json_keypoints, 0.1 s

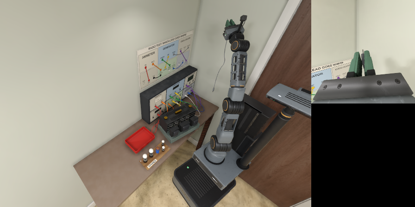R -157 -358 772, -41 -84 36, -84 50 20, 10. Base. Camera 773 238 1039, -41 -61 -68, -84 55 1
{"arm": {"points": [-107.8, -257.3, 728.6, -144.1, -365.4, 768.8, -169.7, -350.3, 774.9]}, "base": [0.0, 0.0, 0.000]}

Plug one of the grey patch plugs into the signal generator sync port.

{"arm": {"points": [-108.0, -257.3, 728.7, -148.7, -362.9, 769.9, -165.6, -352.9, 773.9]}}
